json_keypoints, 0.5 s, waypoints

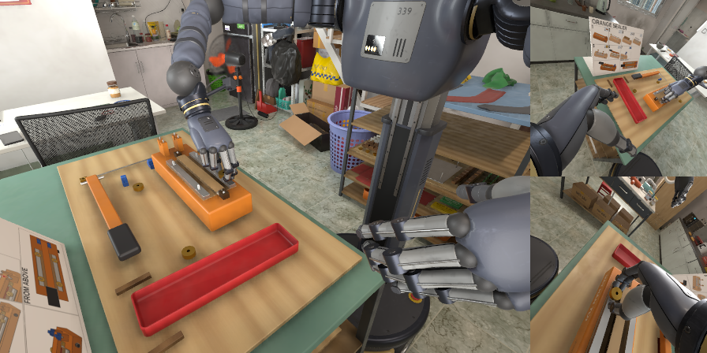R 498 -134 97, 0 -1 -100, 4 100 -1, 29, tips 15 24 125, 24 68 125, 6 68 126, -10 42 58, -22 41 53. L 517 297 256, -36 -74 -57, -93 31 18, 96, tips 15 12 123, 21 -106 124, 4 -106 125, -13 -107 122, -28 -104 102. Base. Camera 766 371 441, -51 -67 -54, -78 63 -3
{"right": {"points": [498.0, -133.2, 216.9, 496.5, -158.4, 97.0, 498.6, -109.7, 96.7], "thumb": [15.4, 24.5, 124.7], "index": [24.2, 68.0, 125.4], "middle": [5.8, 68.3, 125.5], "ring": [-9.7, 42.4, 58.0], "little": [-22.1, 40.9, 53.3]}, "left": {"points": [559.5, 386.1, 323.8, 462.6, 314.9, 266.3, 570.9, 279.1, 245.2], "thumb": [15.0, 12.0, 123.1], "index": [21.1, -105.7, 124.2], "middle": [4.0, -106.2, 125.3], "ring": [-12.5, -106.9, 121.5], "little": [-28.1, -104.4, 102.2]}, "base": [0.0, 0.0, 0.000]}

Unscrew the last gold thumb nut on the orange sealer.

{"right": {"points": [497.6, -132.3, 217.4, 488.3, -154.6, 97.4, 506.4, -110.1, 97.4], "thumb": [15.4, 25.5, 124.7], "index": [24.2, 68.1, 125.4], "middle": [5.8, 67.8, 125.6], "ring": [-9.6, 40.5, 65.5], "little": [-21.8, 39.9, 58.1]}, "left": {"points": [559.8, 386.4, 323.3, 462.9, 315.2, 265.8, 571.2, 279.5, 244.7]}}
